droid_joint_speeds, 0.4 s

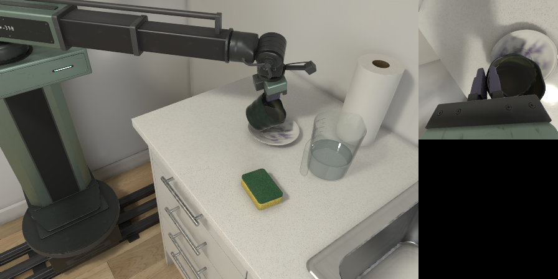R joints -42 186 205 24 -85 153, 599 595 108, -21 35 -91, 89 -31 -33, 9. Torso joints 714. Base. Camera 1183 -9 650, -63 42 -66, 55 83 0

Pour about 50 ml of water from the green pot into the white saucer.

[0.01, 0.018, 0.018, 0.02, -0.13, 0.05, 0.93, 0.000, 0.000, 0.000, 0.000]
